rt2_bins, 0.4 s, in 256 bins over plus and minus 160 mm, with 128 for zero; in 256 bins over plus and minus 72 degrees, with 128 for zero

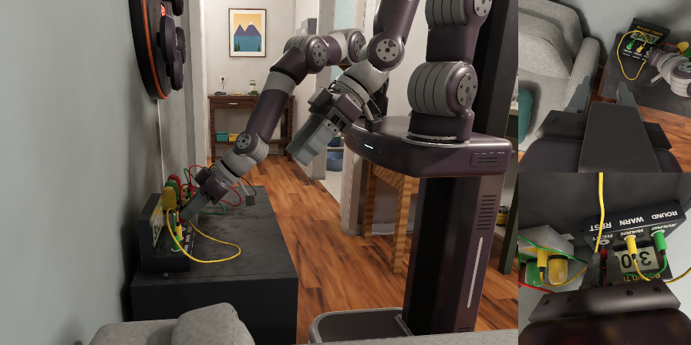R 596 77 81, 70 -2 -71, 1 100 -2, 13. L 370 269 268, 64 5 -77, 8 -100 0, 50. Base. Camera 517 896 414, -11 -95 -28, -99 11 0

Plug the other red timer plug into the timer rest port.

0 129 129 117 128 127 129 236 128 128 128 128 128 128 119 128 128 128
